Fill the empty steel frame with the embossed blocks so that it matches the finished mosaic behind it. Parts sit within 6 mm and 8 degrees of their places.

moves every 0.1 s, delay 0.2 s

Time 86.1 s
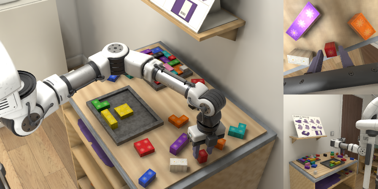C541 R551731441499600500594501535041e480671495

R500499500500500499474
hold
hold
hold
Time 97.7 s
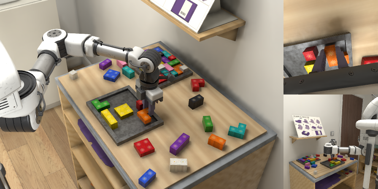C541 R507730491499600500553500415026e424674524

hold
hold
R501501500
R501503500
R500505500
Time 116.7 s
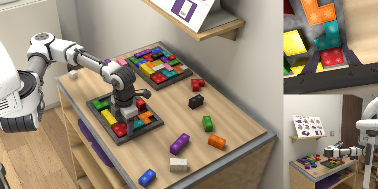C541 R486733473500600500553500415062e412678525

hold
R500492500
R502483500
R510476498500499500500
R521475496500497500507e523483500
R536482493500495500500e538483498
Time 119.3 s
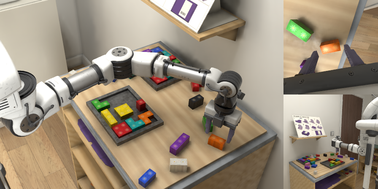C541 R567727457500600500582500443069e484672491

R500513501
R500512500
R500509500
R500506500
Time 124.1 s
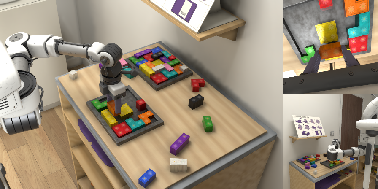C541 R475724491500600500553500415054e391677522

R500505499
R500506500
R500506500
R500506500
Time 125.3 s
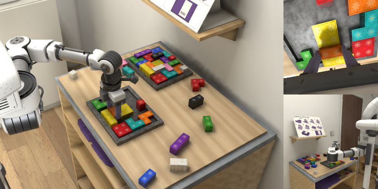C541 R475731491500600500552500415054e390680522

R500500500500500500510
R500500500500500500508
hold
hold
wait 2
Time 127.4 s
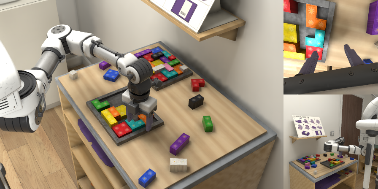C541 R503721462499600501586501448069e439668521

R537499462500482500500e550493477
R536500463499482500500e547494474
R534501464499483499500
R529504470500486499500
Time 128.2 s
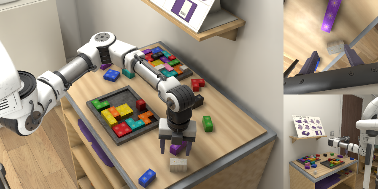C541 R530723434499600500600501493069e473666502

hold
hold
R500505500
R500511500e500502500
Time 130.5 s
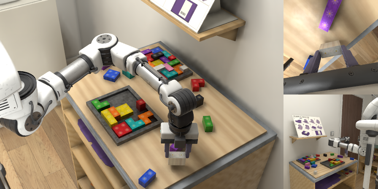C541 R528721436500600500600500500054e469665505

R466487536500489501500e457492525
R464495539500487501500e451496525
R464498540500486500500
R463498540500487500500
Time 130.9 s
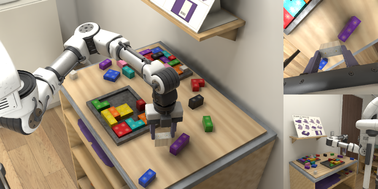C541 R514714451500600500599500517054e451661515

R463498540500487501500e445502516
R463498540500487501500e443501512
R464499539500487501500e442503509
R465501538500487500500e444504504
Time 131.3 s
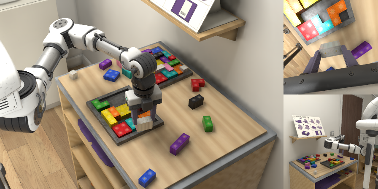C541 R499713468500600500593500536054e427662523

R471505532500489500500e452504501
R477510525501492500500
R485512517501495501500
R491512510500497501500
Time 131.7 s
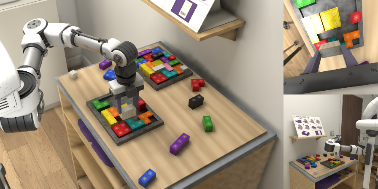C541 R486716482500600500587500550054e406664524

R497508504
hold
hold
hold
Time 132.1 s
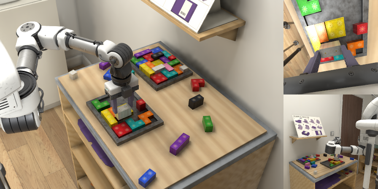C541 R484719484500600500585500552054e403666524

hold
R500501500
R499503500
R499504500
R500505500
R500504500
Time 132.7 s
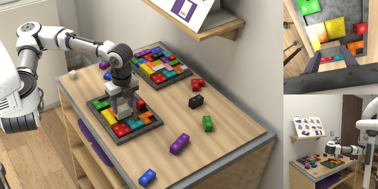C541 R484720484500600500585500552054e403667524

R499504501
R499504501
R499505500
R500505499
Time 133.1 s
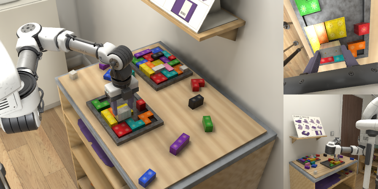C541 R483722484500600500585500552054e403668524

R500506500
R500506500
R500506500
R500505499
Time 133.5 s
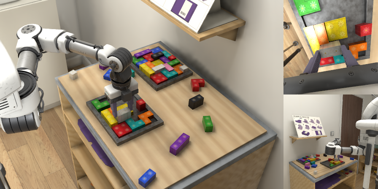C541 R483724484500600500585500552054e403670524

R500505500
R500506500
R500506500
R500506500
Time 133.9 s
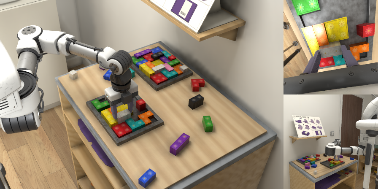C541 R483726484500600500585500552054e403671524

R500504500
hold
hold
R500500500500499500510
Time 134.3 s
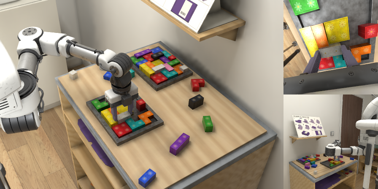C541 R483728484500600500585500552054e403672524

R500500500500499500508
hold
hold
hold
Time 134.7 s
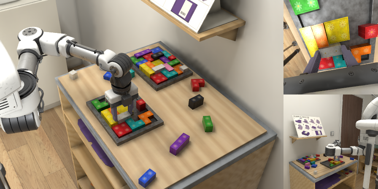C541 R483728484500600500585500553059e403672524

hold
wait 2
R500493499
R501485497e502490500
R505481487500498500500e510485501
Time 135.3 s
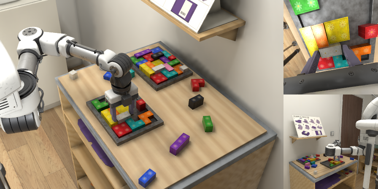C541 R483728484500600500585500553062e403671524

R509482476500497500507
R513489464500496500500
R515495456500494500500
R517500452500494500500e550490497
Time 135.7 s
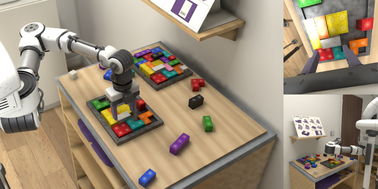C541 R486721477500600500583500556062e411666524

R517502452500494500500e552491494
R516503452500494500500e554494490
R517503451499494500500e554493486
R517503452499494500500
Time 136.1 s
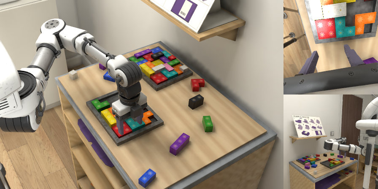C541 R493721457500600501578500563069e434663522

R516502453500494500500
R516503454500494499500
R516505456500494499500
R513508463499495500500e537499477
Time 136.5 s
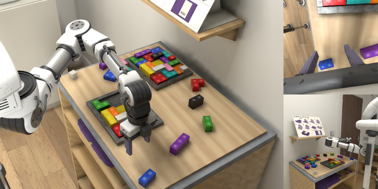C541 R499722437500600501572500570069e456660512

R510510471499497500500
R507511481500498500500
R503510489500499500500
R501506496
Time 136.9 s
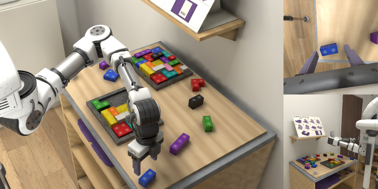C541 R504726422500600501567500574069e470661504

hold
hold
R501506500
R501511500
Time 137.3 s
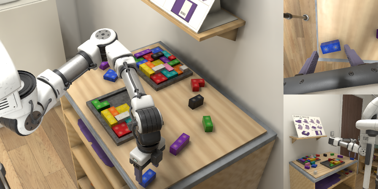C541 R505728420500600501567500575069e471662503

R500513500
R500512500500499499500
R500510500
R500507500500500500500
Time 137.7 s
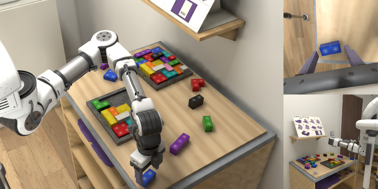C541 R505732420500600501567500575069e471664503

hold
hold
R500500500500500500474
hold
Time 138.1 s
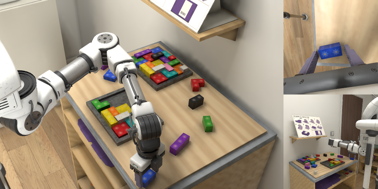C541 R505734420500600501566499575069e471665503

hold
hold
hold
hold
hold
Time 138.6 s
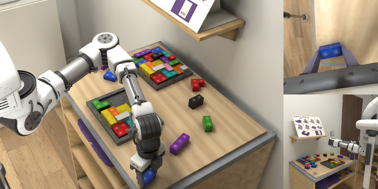C541 R505734420500600501566499575054e471666503

hold
R499493503
R496485508500501500500
R491481519500502500500e478487515
R485481529500503500500
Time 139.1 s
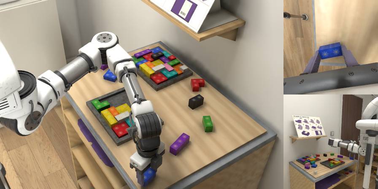C541 R505732422500600501567499574054e469664504

R480483539500504500500
R477486545500505500500
R475488548500505500500e440496525
R475488548500505501500
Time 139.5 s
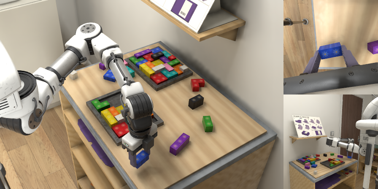C541 R497724437501600500571499571054e451661515

R475488548501505501500
R475489549501505500500
R475489549500505500500e434504507
R475489548500505501500e438504502
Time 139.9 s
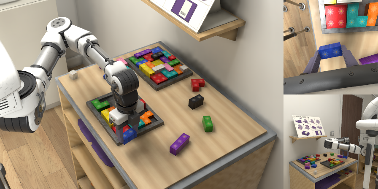C541 R487719458501600500576499565054e424662523

R475493548501505501500e441506498
R475497549501505500500e442511494
R476501549500505500500e446513491
R477505546500505500500e453513489
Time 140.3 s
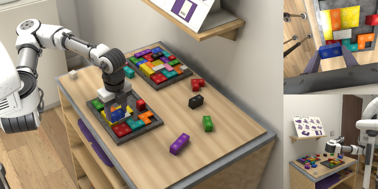C541 R476716478500600500581500559054e398665523

R480510539501505500500
R484514531501504500500
R489515521
R494513512
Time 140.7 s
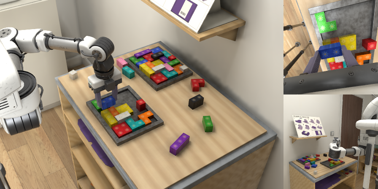C541 R468720495501600500584500554054e381671519

R498507505
hold
R500500500
hold
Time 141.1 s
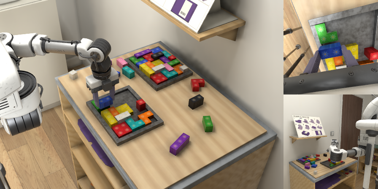C541 R466723499501600500585499553054e378674518

hold
R500501500500501501500
R501503500
R501505500
R500505500
R500505499
R500506498
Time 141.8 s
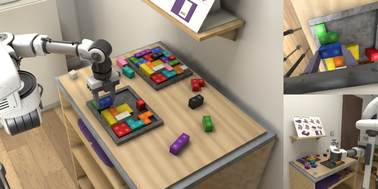C541 R466725499500600500585500552054e379675518

R500506498
R500505499
R500505500
R501505500
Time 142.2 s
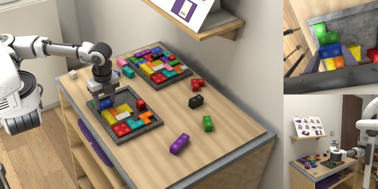C541 R466727498500600500585500552054e379676518

R501504501
R501504501
R501505501
R500505500
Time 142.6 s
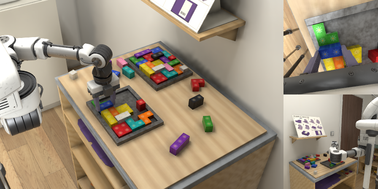C541 R466729498500600500585500552054e379677518

R500505500
R499505499
R499505499
R499505500
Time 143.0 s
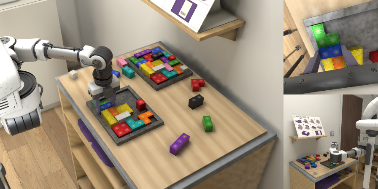C541 R467731498500600500585500552054e379678518

Re498497500
hold
hold
hold
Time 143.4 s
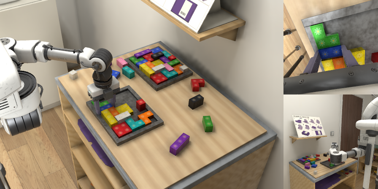C541 R466733498500600500585500552054e378678518

R500500500500500500510
R500500500500500500508
hold
hold
hold
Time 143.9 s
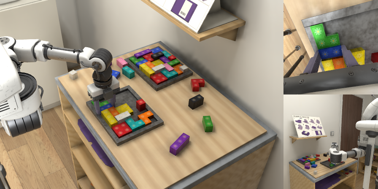C541 R466733498500600500585500552054e378678518

hold
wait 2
R500491500
R501482502
R504476512500499500500
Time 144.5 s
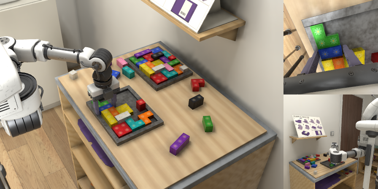C541 R466733498500600500585500552062e378677518

R508476525500498500479
R513483539500497500500
R516491549500497500500e512493504
R517497553500496500500e514495505
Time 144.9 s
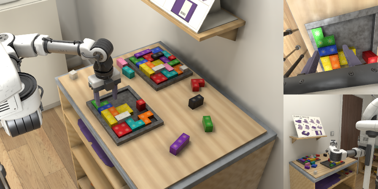C541 R469723505500600500584500554062e381673519

R518499554500496500500e517497506
R518500555501496500500
R518501555501496500500
R517501554501496500500
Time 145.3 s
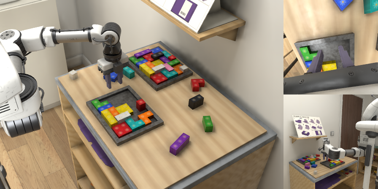C541 R476722528499600499581501559041e388672521

R517502552501496500500e526500506
R515505545501497500500e525500505
R512509537501498500500e523501504
R508512525501498499500
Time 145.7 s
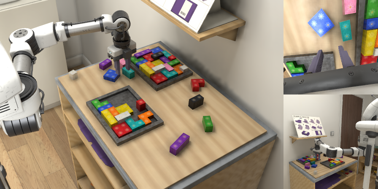C541 R484722550499600499577501563041e400672524

R505512515
R502508506
R501503502
R501500500500500500500
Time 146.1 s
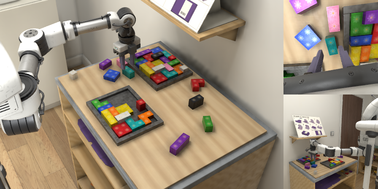C541 R487726559500600500576500565041e404674524

hold
R500501500
R500505500
R500509500
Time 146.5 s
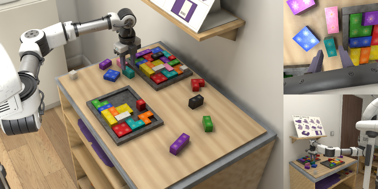C541 R487727559500600500576500565041e404674524

R500511500
R500511500
R500510500
R500507500
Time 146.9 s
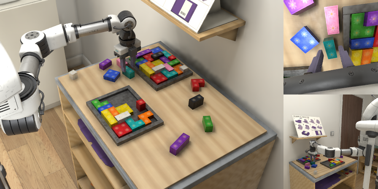C541 R487730559500600500576500565041e404677524

hold
R500501500
R500500500500500500474
hold
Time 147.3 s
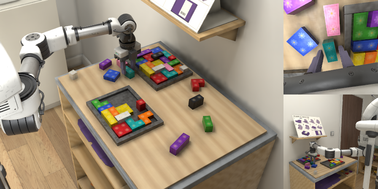C541 R487733559500600500576500565041e404678524

hold
hold
hold
hold
hold
